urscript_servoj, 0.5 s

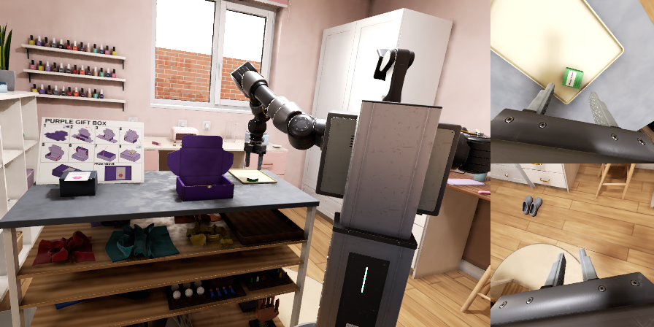R joints 92 14 -131 122 -77 -46 43, 472 -228 749, 54 -19 -82, -33 -94 1, 26. L joints -36 130 2 107 -44 20 110, 410 534 886, 0 0 -100, -33 -94 0, 66. Torso joints 641. Base. Camera -996 120 1238, 93 30 -23, 33 -94 9
servoj([1.6090, 0.2483, -2.2932, 2.1340, -1.3496, -0.7958, 0.7585]) # right
rq_move(194) # right
servoj([-0.6236, 2.2669, 0.0377, 1.8700, -0.7644, 0.3506, 1.9208]) # left
rq_move(103) # left
set_torso([0.641])
set_base([0.000, 0.000, 0.0000])

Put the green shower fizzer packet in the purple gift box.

servoj([1.6092, 0.2473, -2.2943, 2.1381, -1.3522, -0.7976, 0.7649]) # right
servoj([-0.7983, 2.2490, 0.0922, 1.8321, -0.6976, 0.2726, 1.9308]) # left
rq_move(128) # left
